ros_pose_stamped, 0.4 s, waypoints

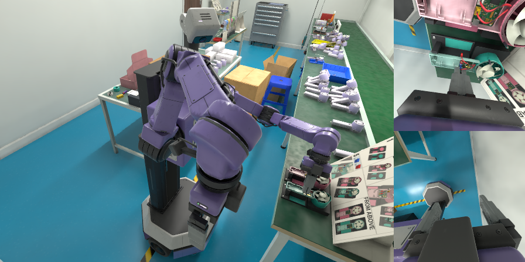R 368 -441 344, 0 0 -100, 0 -100 0, 94. L 590 12 68, 3 -46 -89, 100 6 0, 2. Base. Camera 433 -645 720, -37 70 -61, 87 50 5
right_pose: {position: {x: 0.3677, y: -0.4408, z: 0.3437}, orientation: {x: -1.000, y: 0.000, z: 0.000, w: 0.000}}
right_gripper: {position: 0.0940}
left_pose: {position: {x: 0.5900, y: 0.0119, z: 0.0678}, orientation: {x: 0.665, y: 0.708, z: -0.162, w: 0.174}}
left_gripper: {position: 0.0021}
base: {forward: 0.0000, left: 0.0000, turn_left: 0.000}

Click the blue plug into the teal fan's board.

right_pose: {position: {x: 0.3677, y: -0.4408, z: 0.3436}, orientation: {x: -1.000, y: 0.000, z: 0.000, w: 0.000}}
left_pose: {position: {x: 0.5972, y: -0.0098, z: 0.0652}, orientation: {x: 0.673, y: 0.721, z: -0.112, w: 0.120}}
left_gripper: {position: 0.0001}
base: {forward: 0.0001, left: 0.0000, turn_left: 0.000}
